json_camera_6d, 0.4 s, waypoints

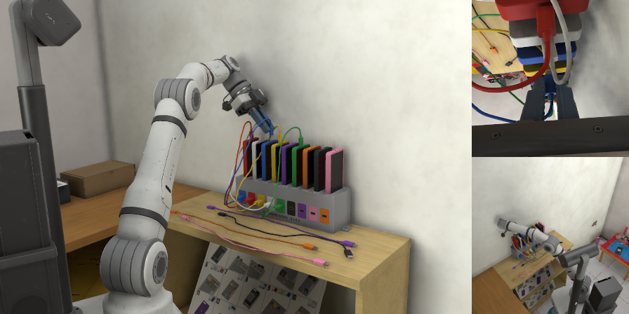R 96 -87 1473, 57 81 -16, 61 -28 74, 12. Camera 532, -4 -97 -24
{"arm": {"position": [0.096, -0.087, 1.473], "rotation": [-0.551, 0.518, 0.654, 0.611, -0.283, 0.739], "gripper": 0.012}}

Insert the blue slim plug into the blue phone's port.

{"arm": {"position": [0.093, -0.079, 1.479], "rotation": [-0.556, 0.516, 0.651, 0.612, -0.275, 0.741], "gripper": 0.000}}
